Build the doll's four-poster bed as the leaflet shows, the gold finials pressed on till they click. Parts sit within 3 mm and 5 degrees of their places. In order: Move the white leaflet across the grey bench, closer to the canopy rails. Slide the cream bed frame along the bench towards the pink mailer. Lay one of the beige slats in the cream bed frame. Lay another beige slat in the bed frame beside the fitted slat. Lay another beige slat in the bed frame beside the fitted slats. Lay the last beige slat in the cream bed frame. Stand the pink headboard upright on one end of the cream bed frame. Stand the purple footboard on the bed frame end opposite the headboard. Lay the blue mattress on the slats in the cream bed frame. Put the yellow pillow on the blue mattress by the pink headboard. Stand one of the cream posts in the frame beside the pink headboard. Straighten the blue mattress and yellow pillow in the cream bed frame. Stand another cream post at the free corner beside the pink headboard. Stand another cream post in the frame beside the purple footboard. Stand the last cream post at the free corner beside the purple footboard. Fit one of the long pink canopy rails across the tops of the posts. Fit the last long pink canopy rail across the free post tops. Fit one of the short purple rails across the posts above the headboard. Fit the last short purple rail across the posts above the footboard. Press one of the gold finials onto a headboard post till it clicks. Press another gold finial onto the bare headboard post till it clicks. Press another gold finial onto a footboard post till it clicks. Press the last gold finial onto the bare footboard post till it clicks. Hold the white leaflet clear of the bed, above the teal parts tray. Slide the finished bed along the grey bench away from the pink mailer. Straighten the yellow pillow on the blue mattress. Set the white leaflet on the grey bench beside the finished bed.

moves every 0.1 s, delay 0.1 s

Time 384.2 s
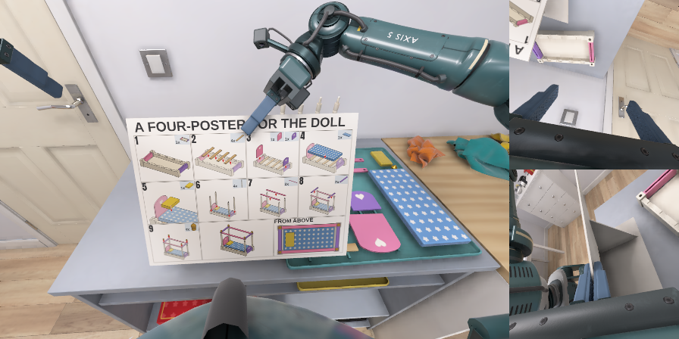C542 R498543329435565460495549587003e593519304 L407523324494582557401501489110e366516245 E494542

R554497503
R555497503499500500500e528503479
R554497503e525502479
R552497503e521503481
R547498502e517504484
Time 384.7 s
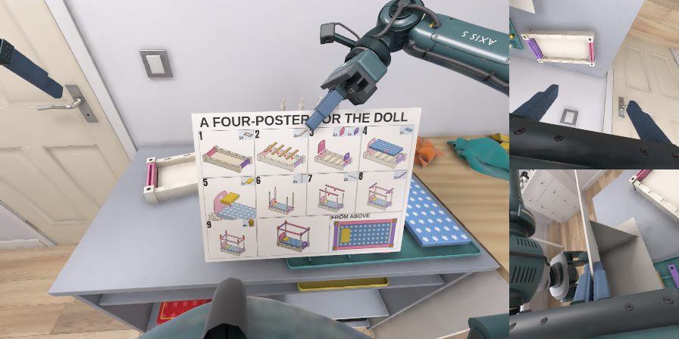C542 R527541331435565460495549587003e607522293 L407524324494582557401501489110e366517245 E494542

R535498502
R523498502
R511499501
hold
hold
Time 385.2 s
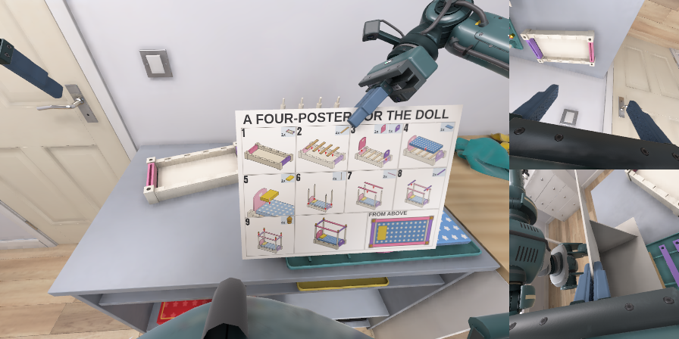C542 R541540331435565460495549587003e611523290 L407524324494582557401501489110e366516245 E494542

L503504504499500500500
R500499500499500500500 L508509509498499499497
L514520517496498499500
L518531522495497499497
L520538525494497499500
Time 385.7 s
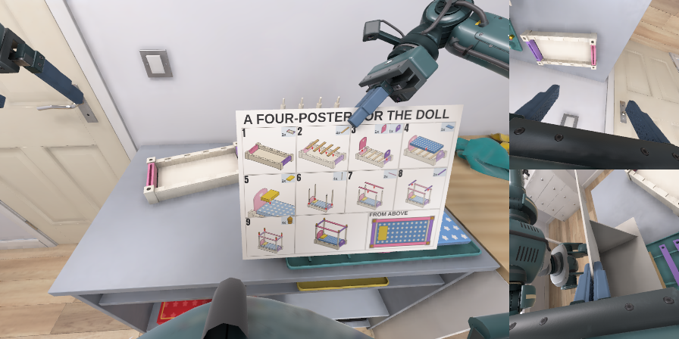C542 R541540331435565460495549587003e611523290 L412532331494585553401501487106e368515252 E494542

L522539526494497499497
L522539527494497499500
L523539527494497498500e517500532
R500500500 L522539527494497498500
L522539527494497499496
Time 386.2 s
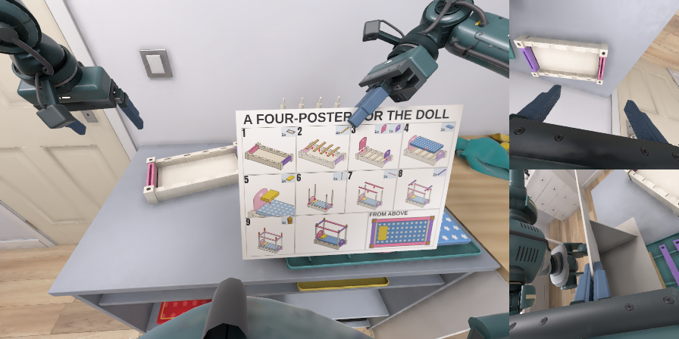C542 R541540331435565460495549587003e611523290 L423550344493590543402502481103e374516265 E494542

L523539527494497499500
L523539527494497498500
L523539527494497498500
L522538527495497499496
L522538527495497499500
